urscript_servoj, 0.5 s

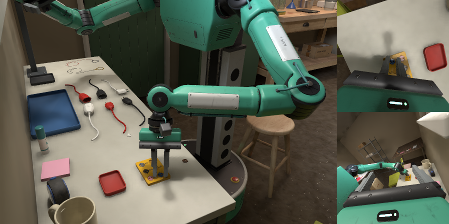R joints 64 34 -44 87 -44 67 -40, 625 -67 429, -17 98 -7, 94 14 -31, 110. L joints 34 54 -47 106 -139 91 90, 559 391 24, 20 25 -95, 77 -64 0, 19. Torso joints 643. Camera 898 854 527, -55 -69 -48, -79 62 1
servoj([1.1091, 0.5916, -0.7630, 1.5212, -0.7635, 1.1736, -0.7016]) # right
rq_move(0) # right
servoj([0.5859, 0.9397, -0.8262, 1.8569, -2.4307, 1.5949, 1.5747]) # left
rq_move(212) # left
set_torso([0.643])

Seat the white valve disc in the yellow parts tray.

servoj([1.1106, 0.5914, -0.7629, 1.5209, -0.7632, 1.1738, -0.7003]) # right
servoj([0.6498, 0.8486, -0.8713, 1.9493, -2.4457, 1.7476, 1.6854]) # left
rq_move(196) # left
